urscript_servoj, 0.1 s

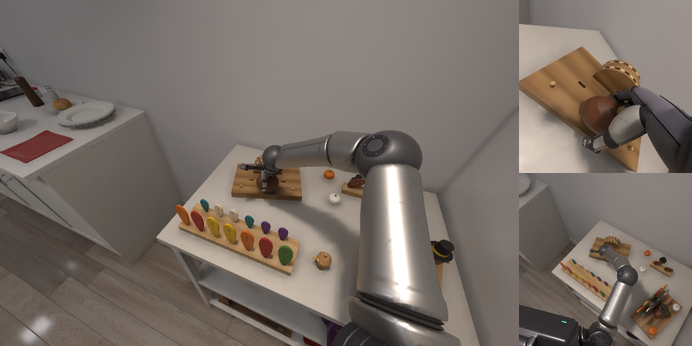R joints 123 39 26 85 90 38 -100, 597 -273 918, -4 16 -99, 84 -53 -12, 72, tips 12 4 104, 18 87 105, 3 90 105, -10 90 102. Torso joints 779. Base. Head -24 43. Camera 127 -37 1458, 67 -30 -68, -41 -91 0
servoj([2.1514, 0.6801, 0.4562, 1.4902, 1.5735, 0.6565, -1.7475])
rq_move(28)
set_thumb([0.012, 0.004, 0.104])
set_index([0.018, 0.087, 0.105])
set_middle([0.003, 0.090, 0.105])
set_ring([-0.010, 0.090, 0.102])
set_torso([0.779])
set_base([0.000, 0.000, 0.0000])
set_head([-0.4268, 0.7464])

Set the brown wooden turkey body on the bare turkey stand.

servoj([2.1896, 0.6062, 0.3729, 1.5791, 1.3254, 0.6580, -1.4400])
rq_move(26)
set_index([0.018, 0.089, 0.104])
set_middle([0.003, 0.090, 0.106])
